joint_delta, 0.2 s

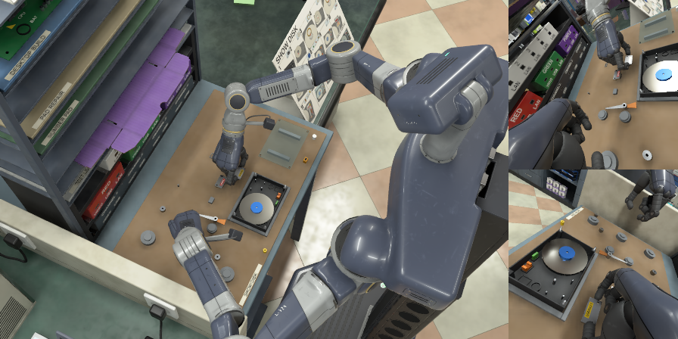R joints 29 60 -89 64 97 -68 -59, 468 -57 904, -19 -6 -98, -1 100 -6, 21, tips 17 21 107, 17 70 107, 6 45 65, -10 42 58, -22 41 52. L joints 63 87 -113 100 94 -33 -19, 469 198 984, 0 0 -100, -64 77 1, 21, tips 17 -21 107, 17 -72 108, 6 -44 74, -10 -41 66, -22 -39 59. Torso joints 692. Base. Camera 129 654 2359, 18 -45 -88, -91 -42 3

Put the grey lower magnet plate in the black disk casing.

R497489499488494507488485t500503499i501495498m500500500r500500500l500500500 L500500500499500500499501t500499500i500500500m500500500r500500500l500500500 B500500500
